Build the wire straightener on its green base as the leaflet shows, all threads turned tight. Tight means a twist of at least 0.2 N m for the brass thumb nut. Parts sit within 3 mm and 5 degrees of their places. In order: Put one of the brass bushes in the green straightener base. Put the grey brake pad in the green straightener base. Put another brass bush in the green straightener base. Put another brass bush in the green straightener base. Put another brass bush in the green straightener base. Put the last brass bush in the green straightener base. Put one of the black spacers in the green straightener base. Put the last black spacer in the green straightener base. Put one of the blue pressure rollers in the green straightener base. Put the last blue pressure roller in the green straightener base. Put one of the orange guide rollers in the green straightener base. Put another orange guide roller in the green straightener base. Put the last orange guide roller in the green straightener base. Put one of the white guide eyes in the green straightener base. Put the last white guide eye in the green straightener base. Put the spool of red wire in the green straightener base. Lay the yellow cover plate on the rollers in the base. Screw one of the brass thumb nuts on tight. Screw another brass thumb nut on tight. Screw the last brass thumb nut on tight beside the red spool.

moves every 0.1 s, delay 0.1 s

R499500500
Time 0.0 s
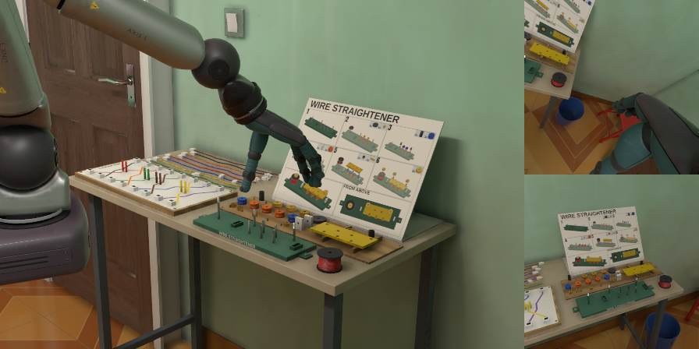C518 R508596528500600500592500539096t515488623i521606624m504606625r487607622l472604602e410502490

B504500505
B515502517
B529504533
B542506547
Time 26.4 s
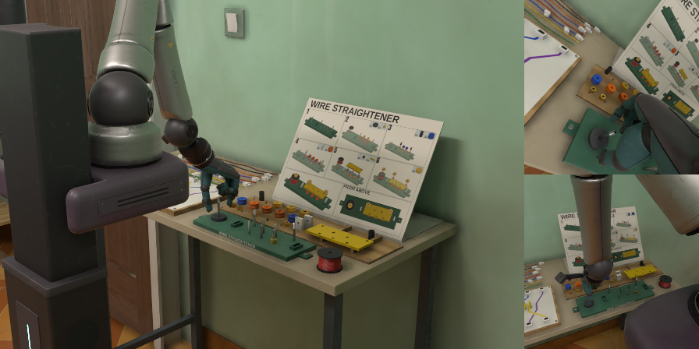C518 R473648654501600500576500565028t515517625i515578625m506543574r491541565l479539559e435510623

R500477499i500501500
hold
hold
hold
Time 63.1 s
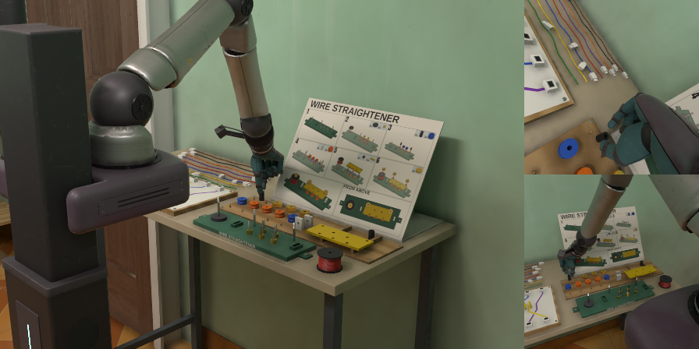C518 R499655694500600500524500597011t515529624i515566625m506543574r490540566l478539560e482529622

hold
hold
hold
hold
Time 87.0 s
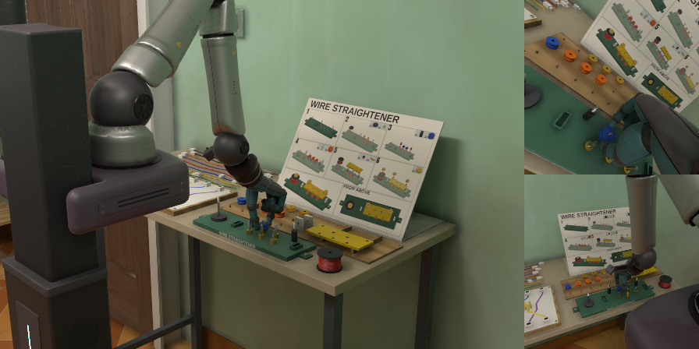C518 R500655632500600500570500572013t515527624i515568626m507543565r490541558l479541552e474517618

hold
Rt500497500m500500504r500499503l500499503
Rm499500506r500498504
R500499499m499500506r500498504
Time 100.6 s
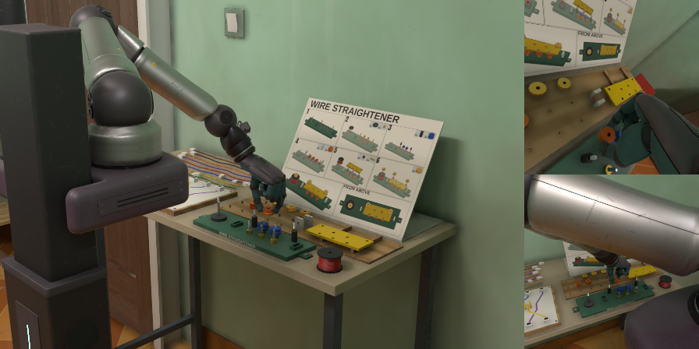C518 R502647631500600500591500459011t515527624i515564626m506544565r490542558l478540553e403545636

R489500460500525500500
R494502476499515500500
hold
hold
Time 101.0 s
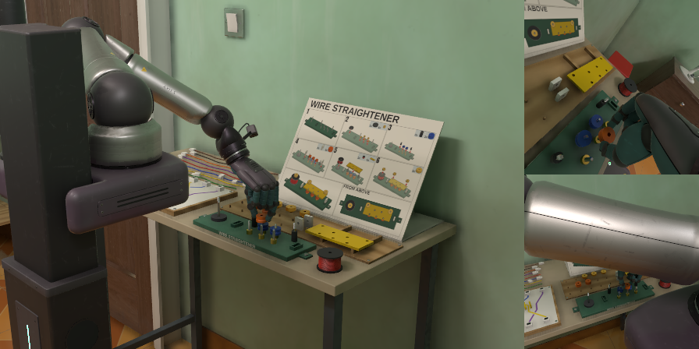C518 R500647624500600500583500444011t515527624i515564626m506544564r490542558l478540553e399550636

hold
R500500498
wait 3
R500501499
R500502499
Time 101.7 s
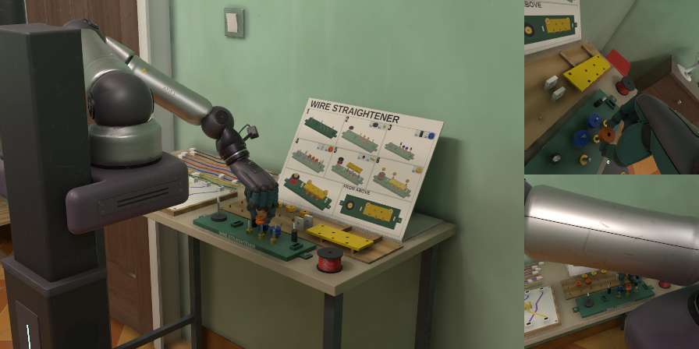C518 R500648623500600499583500444011t515527624i515564626m506544564r490542558l478540553e399550636

R500504499
R500507499
R500510499
R500512499
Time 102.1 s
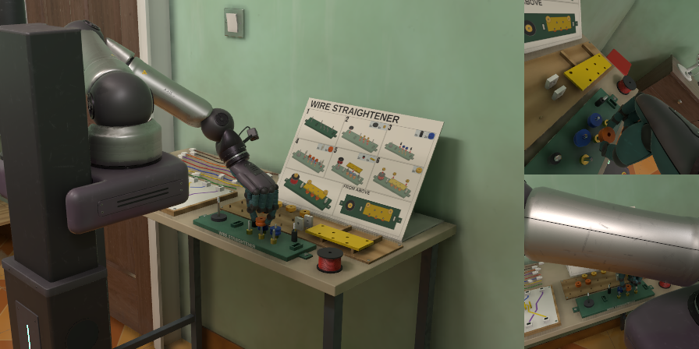C518 R500650623500600499583500444011t515527624i515564626m506544564r490542558l478540553e400552636

R500514499501500500500
R500515498
R500512498
hold
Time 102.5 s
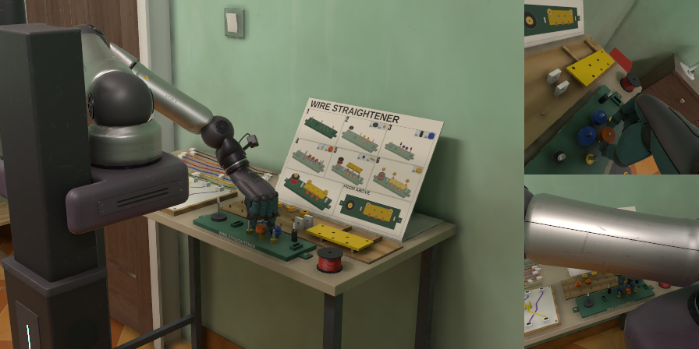C518 R500654623500600500583500444011t515527624i515564626m506544564r490542558l478540553e401554637

hold
hold
hold
Rt501506499i501494499l500501499
Rt500502500i500498500l500501500
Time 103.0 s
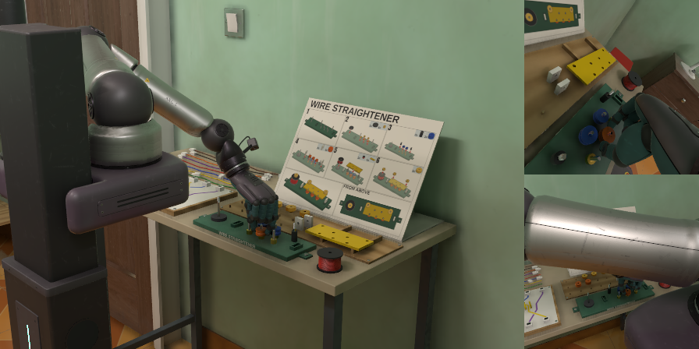C518 R500655623500600500583500444011t515527624i515564626m506544564r490542558l478540553e402554638

Rt500499500i500501500l500499500
Rt500497500i500503500l500499500
Rt500495500i500505500
Rt500495500i500506500m500499504r500498503l500500502
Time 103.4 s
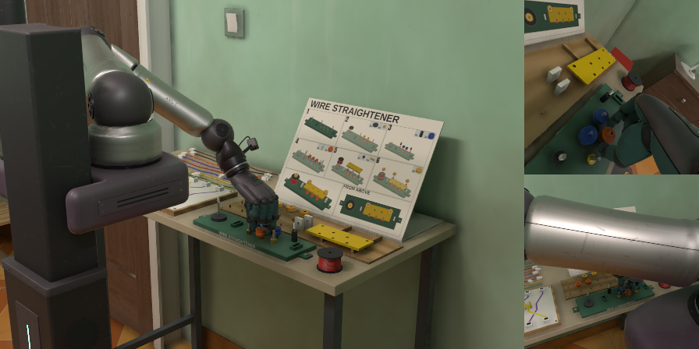C518 R500655623500600500583500444016t515524624i515568626m506544564r490542558l478540553e402554638

Rt500498500i500504499m500500504r501497504l501500503
Rm500500506r500499506
R500498499m500500506r500501504
R500494499m500500505r500501503l500500502
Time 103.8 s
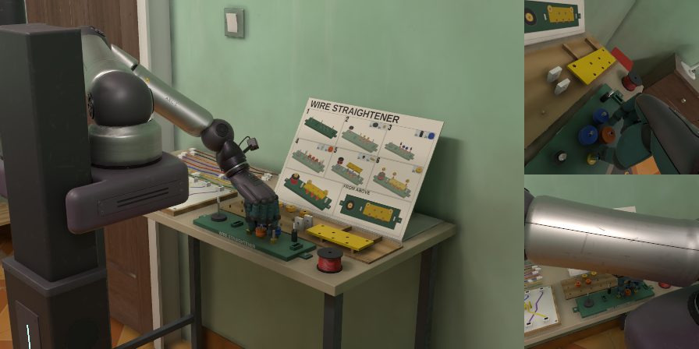C518 R500655623500600500583500444020t515522624i515571625m506543571r490540564l478540556e402554638

R500489500m500500502r500500502
R500481506500496500500m500500501r500500502l500500502
R501475516500490500500m500500501l500500502
R503474536500479500500
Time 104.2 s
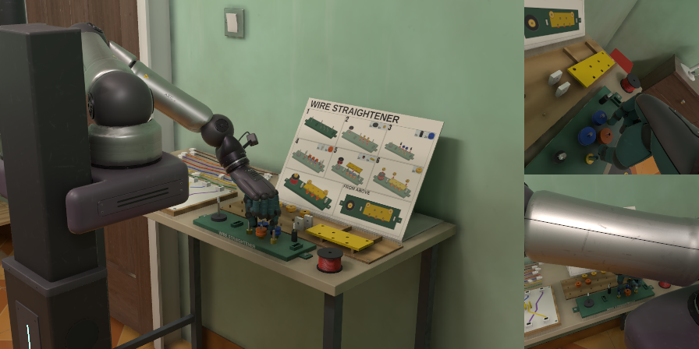C518 R500650625500600500585500447020t515522624i515572625m506543574r490540566l478540558e400551636

R505479556500467500500
R506488573500457500500l501499501
R507497582500452500500
R507505584501451500500
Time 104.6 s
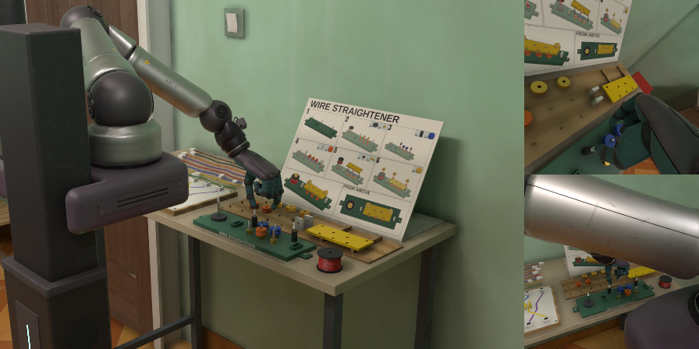C518 R501646645499600499599501485020t515522624i515572625m506543574r490540566l479539559e404540635

R506511580501454500500
R505513566502462499500
R504513548502472499500
R502509528
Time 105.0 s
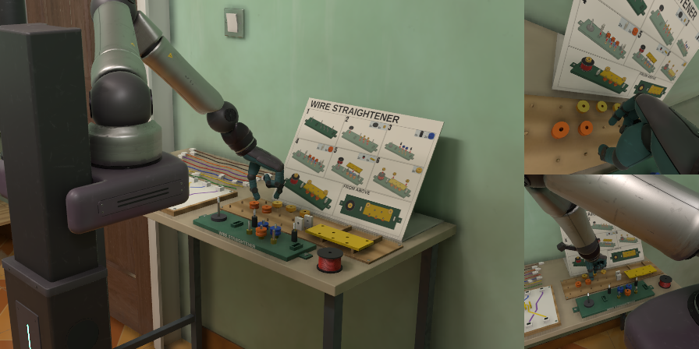C518 R503650668500600499596500529020t515522624i515572625m506543574r490540566l479539559e422532637

R501504513501492500500
hold
R500500500
hold
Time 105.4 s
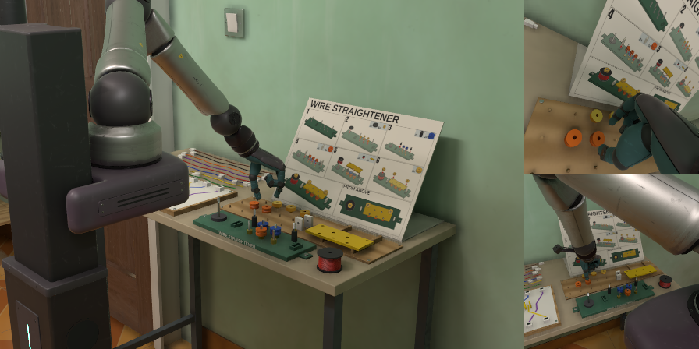C518 R503651671500600500594500535020t515522624i515572625m506543574r490540566l479539559e426531637

hold
R500506499
R499512498
R499517498
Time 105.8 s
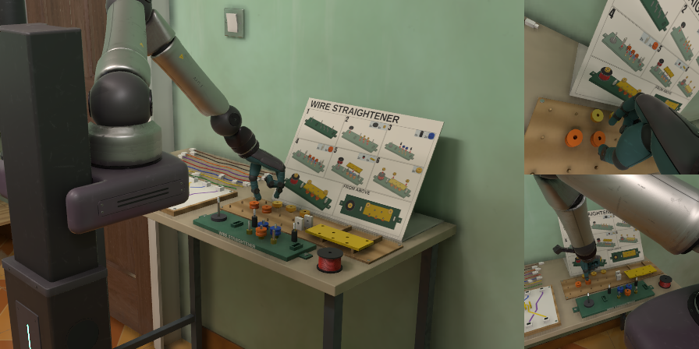C518 R503652671500600500594500535020t515522624i515572625m506543574r490540566l479539559e427532637

R499518498
R500516498
R500513499
R500508499
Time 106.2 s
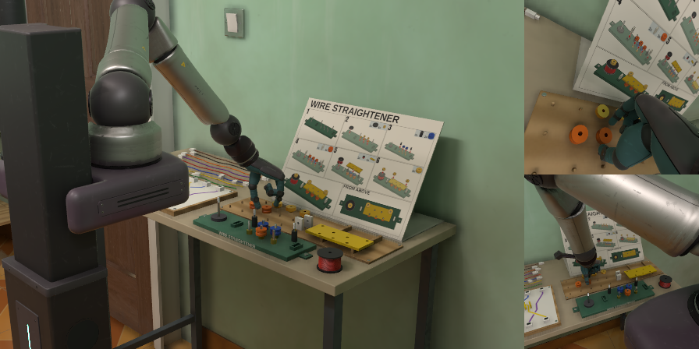C518 R503658671500600500594500535020t515522624i515572625m506543574r490540566l479539559e428536639

hold
hold
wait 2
Rt500505500i499496500
hold
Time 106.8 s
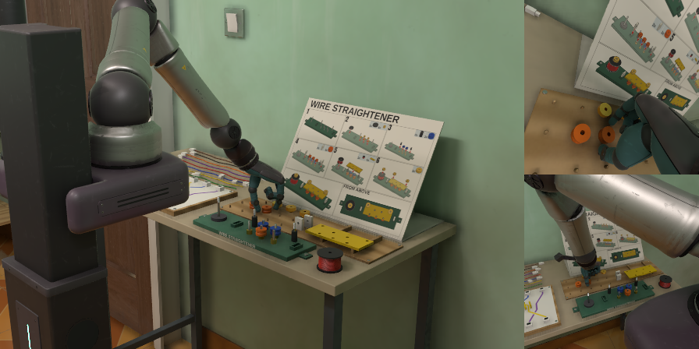C518 R502659671500600500594500535020t515522624i515572625m506543574r490540566l479539559e429537640

Rt500505500i500496500
Rt500504500i500496500
Rt500504500i500496500
Rt500499500i500496500
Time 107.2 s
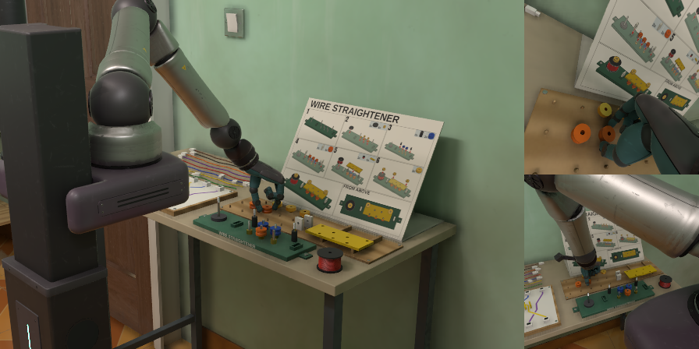C518 R502659671500600500594500535012t515528625i515567625m506543574r490540566l479539559e429537639

Rt500502499i500498499
Rt501507498i501495498m500500498r500500498l500500499
R500497499t501509498i501495499m500500497r500500497l501500497
R500493499m500500497
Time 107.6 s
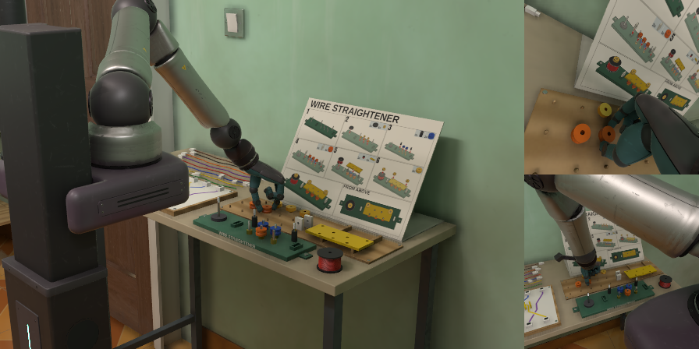C518 R502659671500600500594500535011t515529624i515566625m506543573r490540565l479539559e429536639

R500486495500498500500t500506499i501494499m500500497r500500497l501500497
R498478489500496500500m500500497r500500497
R495474476500491500500m500500497r500500497l500500498
R491472463500485500500
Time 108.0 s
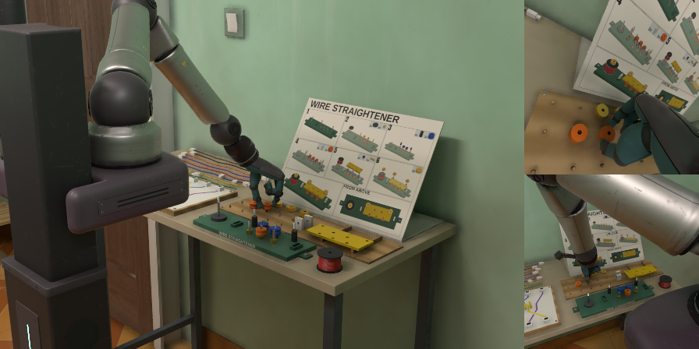C518 R502655670500600500593500538010t515529624i515566625m507544569r490540562l479539555e431529636

R489474452500480500500m500500497r500501497l500501498
R486477447501477500500
R485481446501476500500
R484486446501476501500m500501498r500501499l500501499
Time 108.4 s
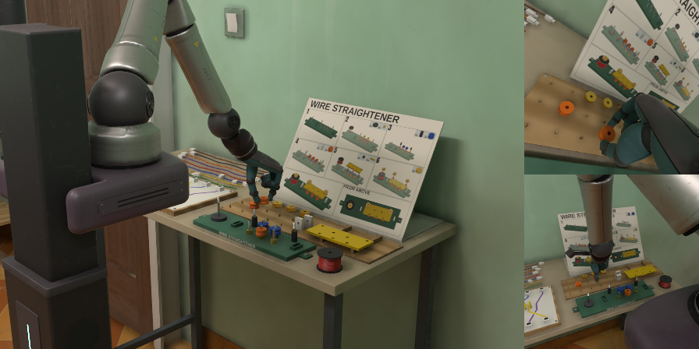C518 R499647655501600499583500556010t515529624i515566625m507544566r490541559l479540553e451512623

R484491446501476501500
R484497445500476501500
R485503452500479501500r499501499
R488509463501484501500
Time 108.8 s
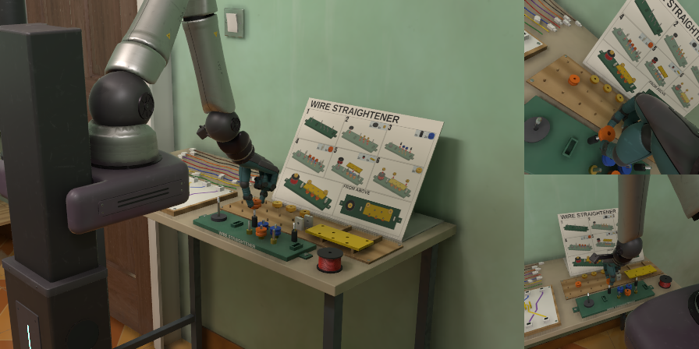C518 R495645638501600500566500575011t515529624i515566625m507545564r490541558l478541552e466506612

R492511477501490501500
R496509487
hold
hold
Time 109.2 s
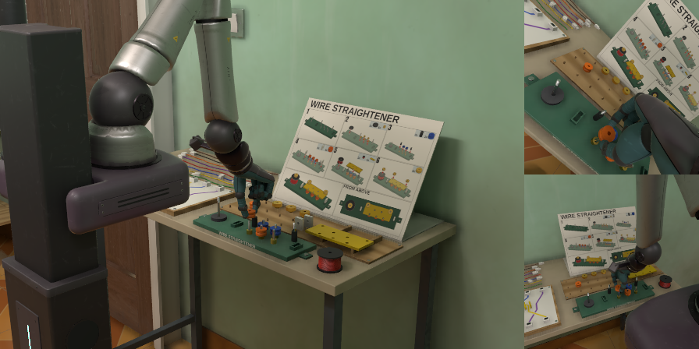C518 R493648631500600500557500582011t515529624i515566625m507545564r490542557l478541552e472509611

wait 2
R500500499
R500501499
R500504499
R500507499
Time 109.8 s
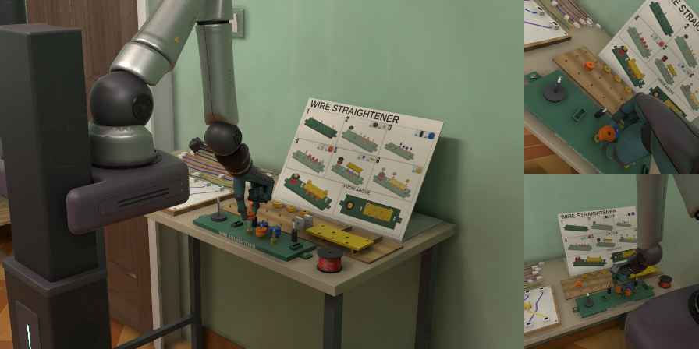C518 R492648630500600500557500582011t515529624i515566625m507545564r490542557l478541552e473510612

R500510498
R500512498
R500514498
R500515499500499500500
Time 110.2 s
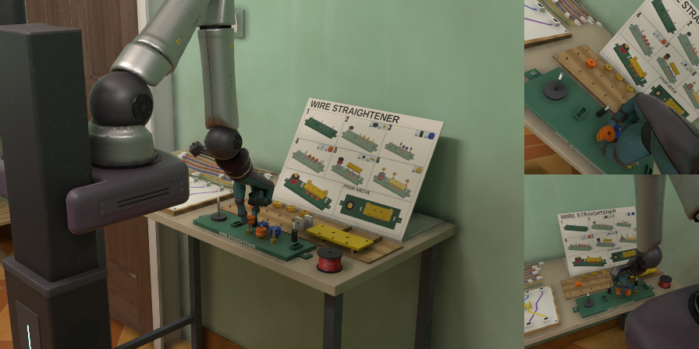C518 R493651630500600500557500582011t515529624i515566625m507545564r490542557l478541552e475514614

R500511499
Rt501506498
hold
hold
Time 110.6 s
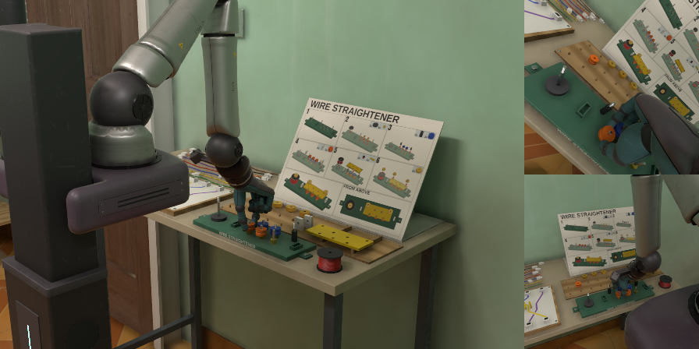C518 R493655630500600500556500583011t515529624i515566625m507545564r490542557l478541552e476517616

R499500499
hold
Rt500504499i500495499
Rt500501500i500498500
Rt500499500i500501500
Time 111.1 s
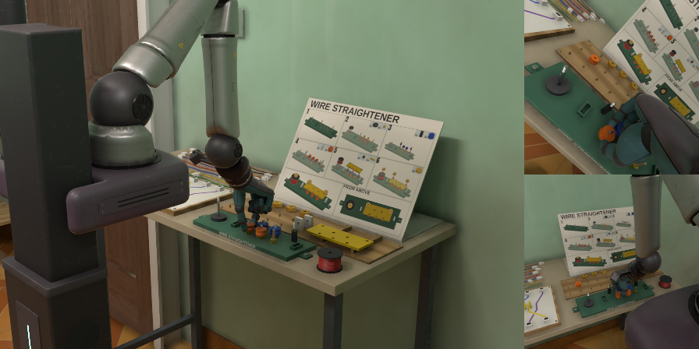C518 R492655630500600500556500583011t516529624i515566625m507545564r490542557l478541552e476517616

Rt500497500i500503500
Rt500496500i500504500
Rt500497500
Rt500497500m500499504r500500502l500499502
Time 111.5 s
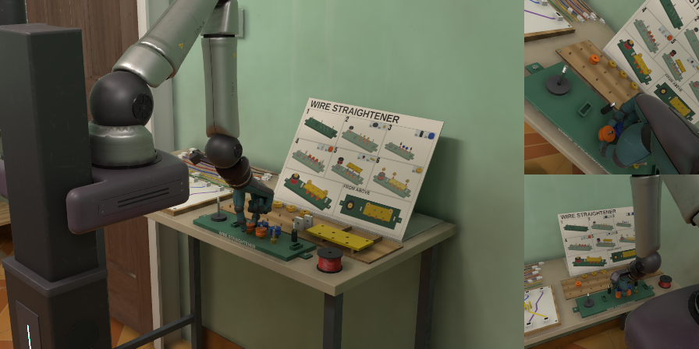C518 R492655630500600500556500583016t515526624i515570626m507545564r490542557l478541552e476517616

Rm500499507l500500503
R500499499m500499507r500498506l500499504
R500495499m500500505r500499505l500499502
R500489499r500501503l500500502
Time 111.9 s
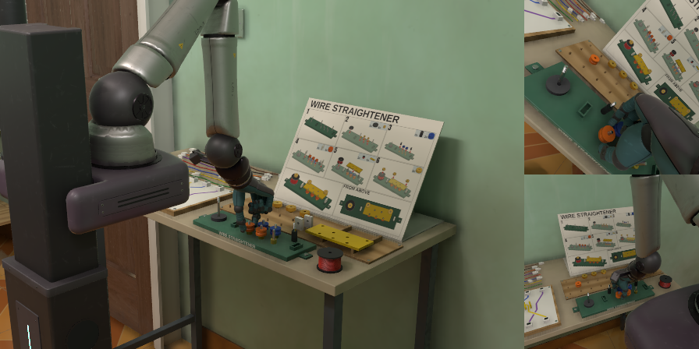C518 R492655630500600500556500583018t515524624i515571626m507543571r490541562l478540556e476516616

R500478503500501500500m500500502r500500502l501500502
R501469510r500500502
R502466525500503500500r500499502
R502469540500504500500l500500501
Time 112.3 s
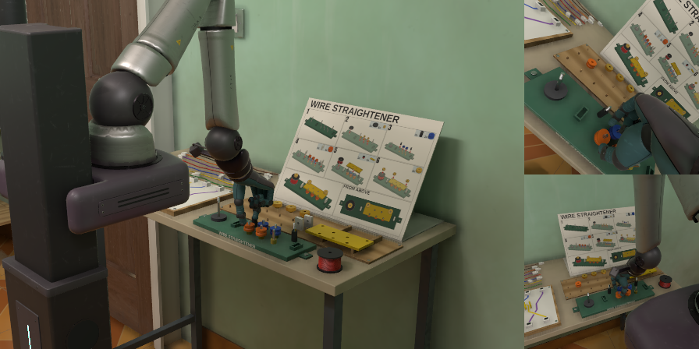C518 R493648632500600500557500582018t515523624i515571626m507543573r490541565l479540558e471508611

R503479555500506500500
R503489565500507500500l500499501
R503499570500507500500
R502507571500507500500
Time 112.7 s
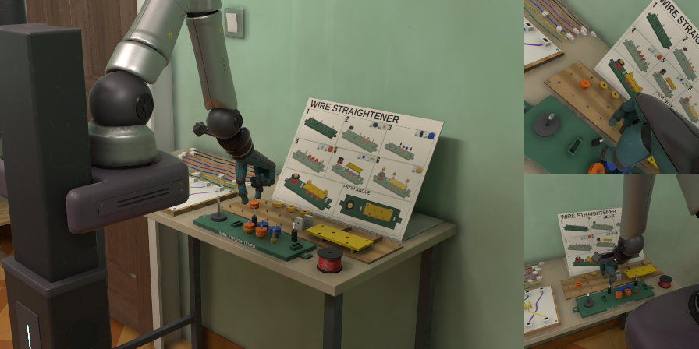C518 R494642649500600500562500579018t515523624i515571626m507543574r490540566l478539559e460506614

R502514570501507500500
R502518566501507500500
R502519554
R501518540500504499500
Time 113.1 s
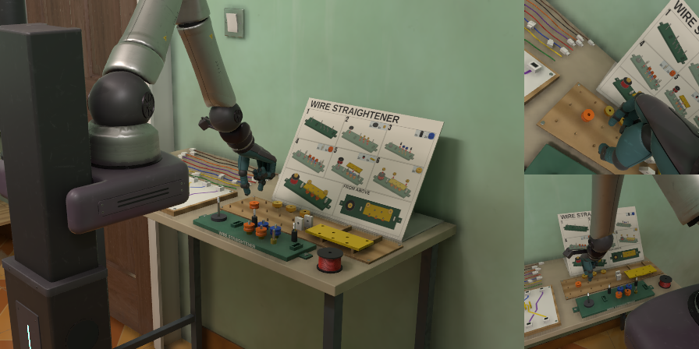C518 R494647671499600500568501574018t515523624i515571626m507543574r490540566l478539559e451516626

R501512523
hold
hold
R500500500501500500500
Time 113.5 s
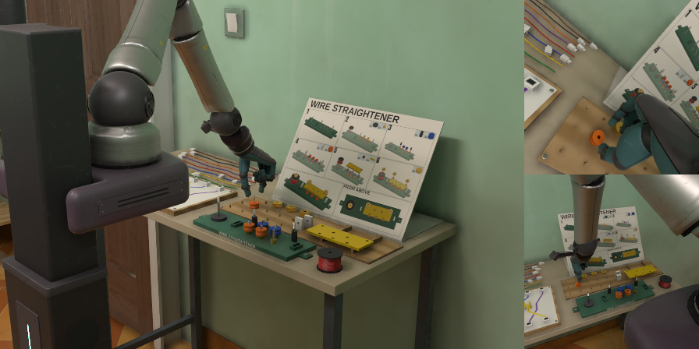C518 R494651679500600499570500572018t515523624i515571626m507543574r490540566l478539559e448521631

hold
hold
R500506498
R499512498
